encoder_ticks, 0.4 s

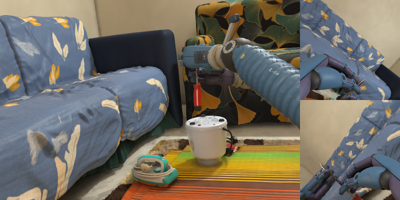R joints 32 25 -32 116 -26 -8 143, 682 -2 514, 33 93 18, 94 -34 6, 1, tips 15 33 144, 22 49 142, 5 49 142, -10 47 138. L joints 46 38 -41 125 2 -27 124, 680 5 572, 26 -96 -8, -96 -26 -6, 1, tips 15 -34 144, 23 -49 142, 6 -50 142, -11 -48 138. Torso joints 24. Camera 435 1004 638, 38 -90 -19, -92 -36 -12
2407,2332,1689,3373,1748,1954,3679,1,15,33,144,22,49,142,5,49,142,-10,47,138,2573,2482,1579,3470,2071,1746,3460,1,15,-34,144,23,-49,142,6,-50,142,-11,-48,138,24

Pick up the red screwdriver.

2407,2332,1689,3373,1748,1953,3679,1,15,32,144,22,50,142,5,49,141,-10,47,138,2573,2481,1579,3470,2071,1746,3460,0,17,-54,142,20,-38,138,6,-45,140,-10,-45,136,24
